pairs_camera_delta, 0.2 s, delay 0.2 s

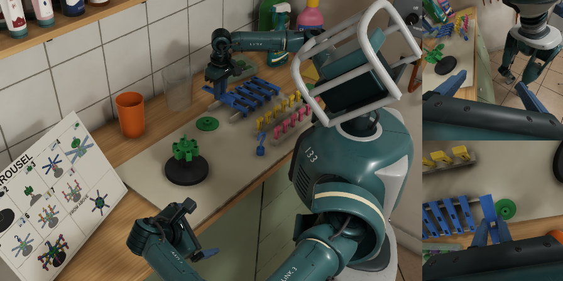R 31 -159 1716, 0 77 64, -64 49 -59, 21. L -23 211 1179, 53 8 84, 48 79 -38, 110. Base. Camera 1091, 0 -78 -63

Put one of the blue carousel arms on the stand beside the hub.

R: position x=-56 y=+1 z=-92 rotation rx=-0.4 ry=-6.1 rz=-5.2 grip=-21 | L: position x=+0 y=-1 z=-1
